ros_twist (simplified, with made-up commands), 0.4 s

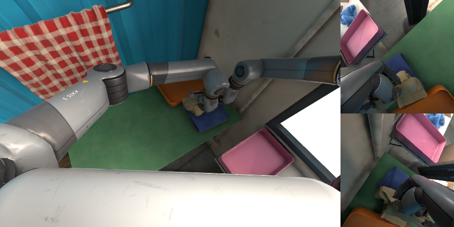R 559 -230 134, 57 39 -72, -71 -21 -67, 0, tips 15 41 122, 24 56 125, 6 57 125, -13 52 122. L 506 -129 139, 65 27 -71, 55 48 68, 1, tips 16 -40 122, 24 -57 124, 6 -58 125, -13 -54 122. Base. Head 2 62. Camera 115 2 741, 47 2 -88, 4 -100 0

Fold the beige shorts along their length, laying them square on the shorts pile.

right_twist: {linear: {x: -0.030, y: -0.015, z: -0.031}, angular: {x: 0.06, y: -0.09, z: 0.00}}
right_gripper: {position: 0.000}
right_thumb: {thumb_x: 0.000, thumb_y: 0.000, thumb_z: 0.000}
right_index: {index_x: 0.000, index_y: 0.000, index_z: 0.000}
right_middle: {middle_x: 0.000, middle_y: 0.000, middle_z: 0.000}
right_ring: {ring_x: 0.000, ring_y: 0.000, ring_z: 0.000}
left_twist: {linear: {x: -0.030, y: -0.017, z: -0.033}, angular: {x: 0.06, y: -0.08, z: 0.00}}
left_gripper: {position: 0.000}
left_thumb: {thumb_x: 0.000, thumb_y: 0.000, thumb_z: 0.000}
left_index: {index_x: 0.000, index_y: 0.000, index_z: 0.000}
left_middle: {middle_x: 0.000, middle_y: 0.000, middle_z: 0.000}
left_ring: {ring_x: 0.000, ring_y: 0.000, ring_z: 0.000}
cmd_vel: {linear: {x: 0.000, y: 0.000}, angular: {z: 0.000}}
head: {pan: 0.00, tilt: 0.00}
